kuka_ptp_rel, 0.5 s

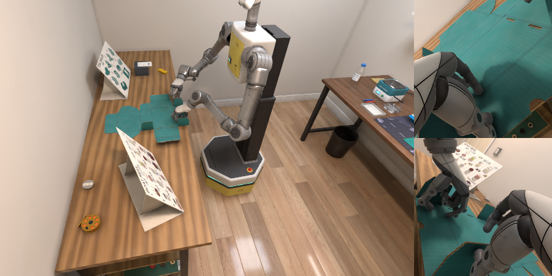R joints 4 44 -42 127 35 -29 0, 476 -97 69, 28 41 -87, 50 71 49, 17, tips 16 29 121, 17 78 124, 7 47 80, -11 44 71. L joints 12 24 -57 119 -9 -81 56, 470 60 6, 4 -1 -100, -98 17 -4, 19, tips 16 -27 122, 17 -78 124, 7 -47 80, -11 -43 71. Torso joints 744. Base. Camera 661 1277 1022, -22 -69 -69, -97 25 6

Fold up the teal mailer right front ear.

R: PTP_REL {A1 7.50, A2 -11.21, A3 -6.32, A4 -4.41, A5 -8.94, A6 -21.17, A7 6.49}
R: GRIP(19.7)
R: SET_thumb({thumb_x -0.2, thumb_y -4.6, thumb_z 1.2})
L: PTP_REL {A1 -0.03, A2 0.01, A3 -0.02, A4 0.04, A5 -0.05, A6 -0.01, A7 0.01}
L: GRIP(38.2)
L: SET_thumb({thumb_x -0.1, thumb_y 2.5, thumb_z 0.0})
L: SET_index({index_x -0.5, index_y 1.7, index_z 0.1})
